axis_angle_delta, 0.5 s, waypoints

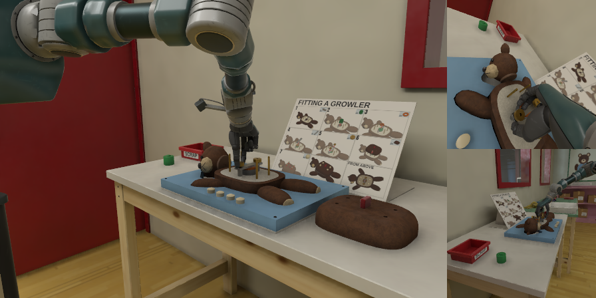R 451 -349 73, -2 0 -100, 95 31 -2, 34, tips 16 22 124, 24 72 125, 6 71 125, -10 40 66, -21 39 60. Base. Camera -402 -799 308, 84 50 -20, 50 -86 -2

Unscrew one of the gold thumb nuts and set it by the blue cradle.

position: 0.1 0.0 0.0; rotation: -0.02 -0.01 -1.00 38.8; gripper: 3.4; thumb: 0.0 0.0 0.0; index: 0.0 0.0 0.0; middle: 0.0 0.1 0.0; ring: 0.0 0.0 0.0; little: 0.0 0.0 0.0
base: 0.0 0.0 0.0
